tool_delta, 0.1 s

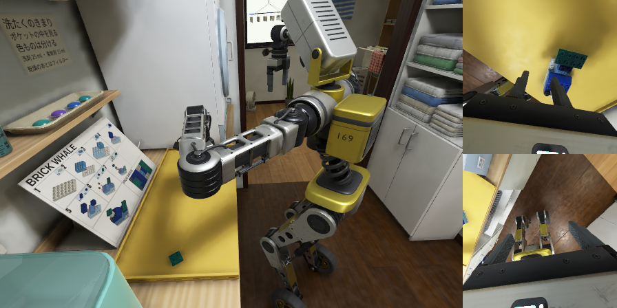R 193 280 1002, 0 100 0, 67 0 75, 110. L -127 468 648, 0 100 0, -51 0 86, 44. Base. Camera 571, -3 53 84, 100 6 0

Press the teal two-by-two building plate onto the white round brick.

R500500500 L544451500500500499500 B500500500
